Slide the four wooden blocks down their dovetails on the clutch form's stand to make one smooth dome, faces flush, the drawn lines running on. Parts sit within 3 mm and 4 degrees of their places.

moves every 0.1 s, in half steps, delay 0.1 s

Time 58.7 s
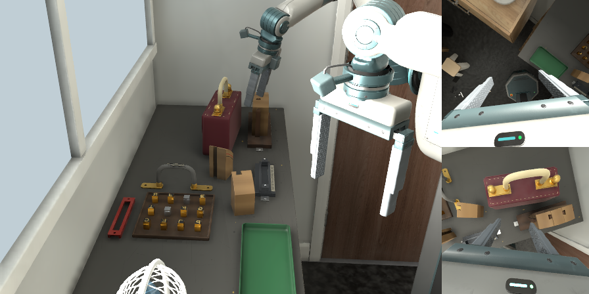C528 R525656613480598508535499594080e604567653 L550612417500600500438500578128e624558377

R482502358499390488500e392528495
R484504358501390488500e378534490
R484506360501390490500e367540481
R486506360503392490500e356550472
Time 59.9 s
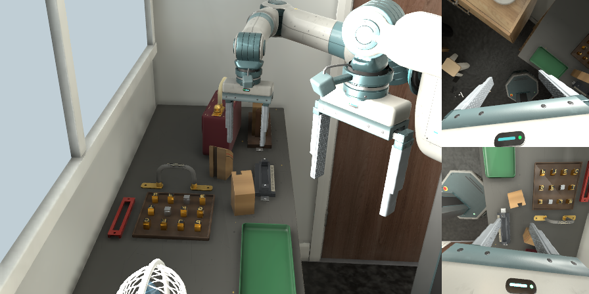C528 R515660545500600497400500510080e533600626 L550612417500600500438500578128e624558377

R492540437504462502500
R498554462502476502500
R500560484502486500500
R501554494500492500500
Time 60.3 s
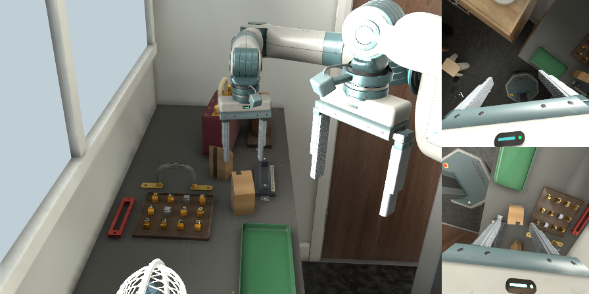C528 R514666534500600500401500487080e526608617 L550612417500600500438500578128e624558377

R502538498
R502524500
hold
hold
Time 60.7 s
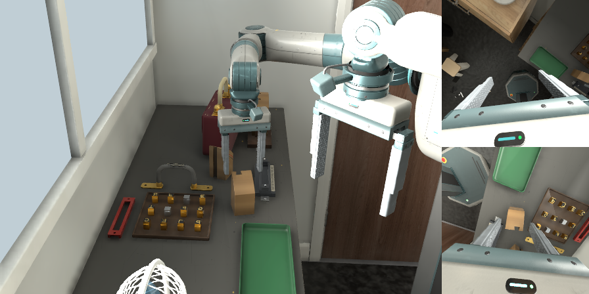C528 R513673533500600500401500485080e526609617 L550612417500600500438500578128e624558377

hold
hold
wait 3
R502512500
R504524500
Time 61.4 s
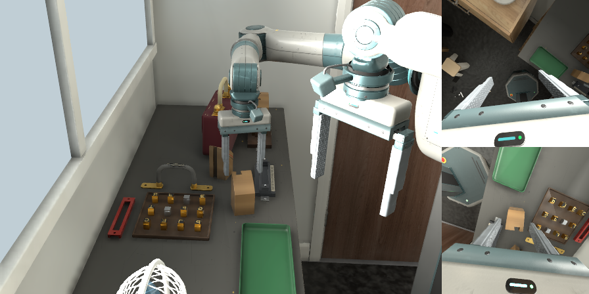C528 R513673534500600500401500485080e526609617 L550612417500600500438500578128e624558377

R504536500
R504540498
R502542500
R502544500
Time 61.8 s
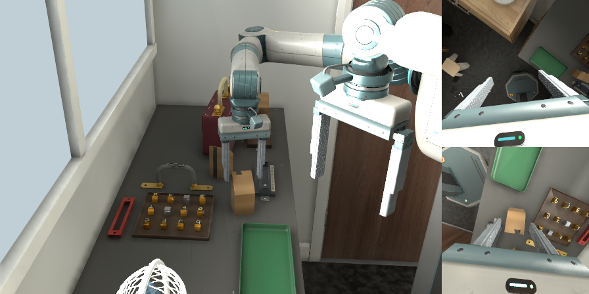C528 R514679534500600500401500485080e526611617 L550612417500600500438500578128e624558377

R502544500
R502542500502498502500
R502538500
R502534500
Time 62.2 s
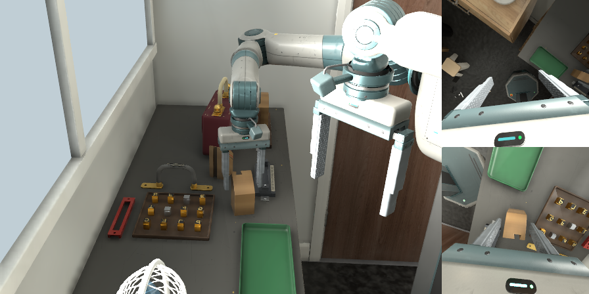C528 R513686534500600500401500484080e526613617 L550612417500600500438500578128e624558377

R504524500500500500500
hold
hold
R502502500
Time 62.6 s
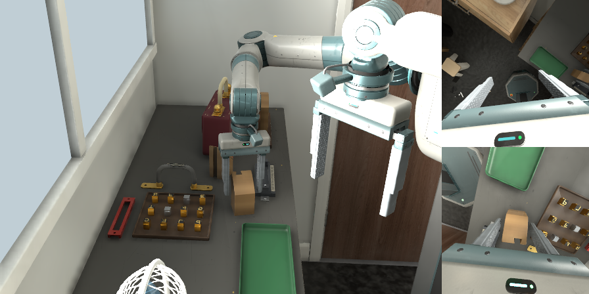C528 R514689534500600500401500484080e526614617 L550612417500600500438500578128e624558377

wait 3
R502500500500500500460
R502500500500500500460
R502500500500500500460
R502500500500500500490
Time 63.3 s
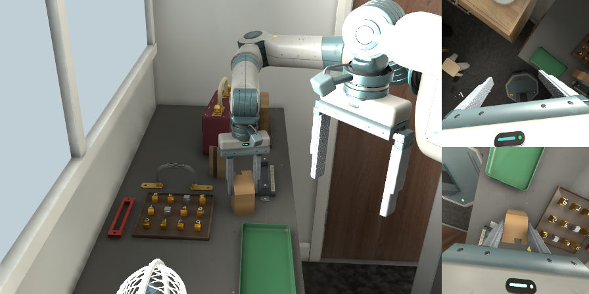C528 R514689534500600500401500484055e527614617 L550612417500600500438500578128e624558377

R502498500500500500490
R502482500500500502490
R502458500
R502420498
R502384498500500500500
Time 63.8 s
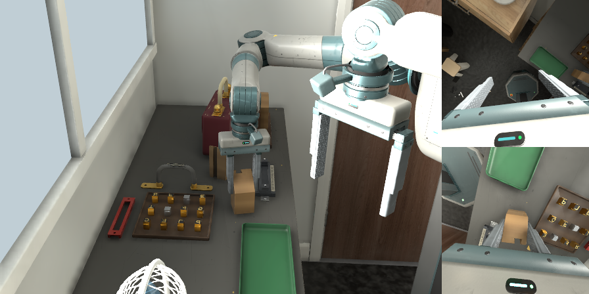C528 R514685534499600500401499484056e527612617 L550612417501600500438500578128e624558377

R502358498
R504346502
R505354511500502500500
R508372519500504500500
